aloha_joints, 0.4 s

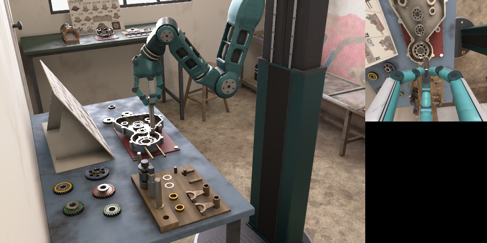R joints 12 10 133 -22 -108 -159, 400 -104 988, -1 1 -100, -69 72 1, 10, tips 0 -13 151, 12 7 151, -11 7 151. Torso joints 727. Base. Camera 886 922 1451, -46 -78 -43, -85 52 -3
[0.202, 0.172, 2.326, -0.383, -1.880, -2.774, 0.07, 0.000, -0.013, 0.151, 0.012, 0.007, 0.151, -0.011, 0.007, 0.151, 0.727, 0.000, 0.000, 0.000]

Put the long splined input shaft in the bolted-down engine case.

[0.461, 0.205, 2.208, -0.298, -1.769, -2.832, 0.07, 0.000, 0.008, 0.139, -0.014, -0.008, 0.132, 0.015, -0.009, 0.131, 0.727, 0.000, 0.000, 0.000]
